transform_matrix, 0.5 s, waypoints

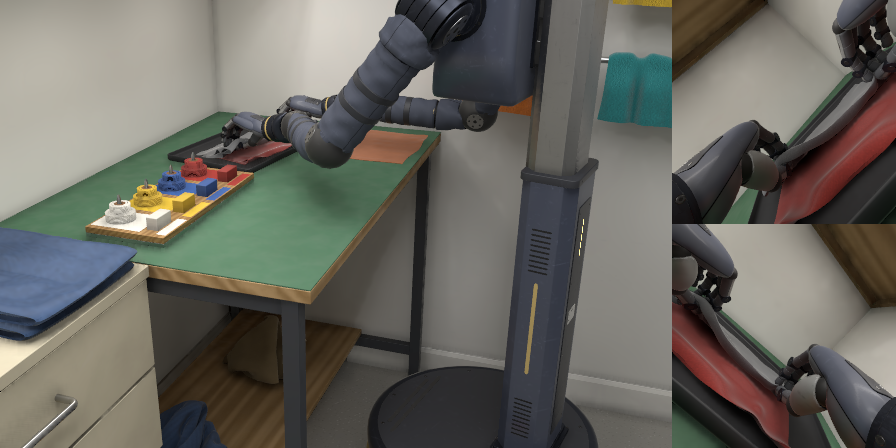R 683 -184 34, 65 3 -76, 74 20 64, 0, tips 15 43 122, 22 56 124, 4 55 124, -12 52 122, -28 54 109. L 694 3 33, 65 4 -76, -75 20 -63, 0, tips 16 -44 122, 21 -58 125, 4 -58 125, -12 -54 122, -28 -56 109. Base. Camera -512 1481 596, 49 -79 -38, -85 -53 0
right matrix: -0.171 0.743 0.647 0.683 0.980 0.196 0.035 -0.184 -0.101 0.640 -0.761 0.034; gripper: 0.000; thumb: 0.015 0.043 0.122; index: 0.022 0.056 0.124; middle: 0.004 0.055 0.124; ring: -0.012 0.052 0.122; little: -0.028 0.054 0.109
left matrix: -0.128 -0.747 0.652 0.694 -0.978 0.203 0.039 0.003 -0.162 -0.633 -0.757 0.033; gripper: 0.000; thumb: 0.016 -0.044 0.122; index: 0.021 -0.058 0.125; middle: 0.004 -0.058 0.125; ring: -0.012 -0.054 0.122; little: -0.028 -0.056 0.109
base: 0.000 0.000 0.000

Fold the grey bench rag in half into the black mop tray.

right matrix: -0.171 0.743 0.647 0.684 0.980 0.196 0.034 -0.183 -0.102 0.640 -0.762 0.033; thumb: 0.016 0.044 0.121; index: 0.020 0.054 0.123; ring: -0.012 0.054 0.122; little: -0.028 0.056 0.109
left matrix: -0.128 -0.748 0.652 0.695 -0.979 0.202 0.039 0.002 -0.161 -0.633 -0.758 0.034; thumb: 0.016 -0.047 0.121; index: 0.021 -0.054 0.124; middle: 0.004 -0.055 0.124
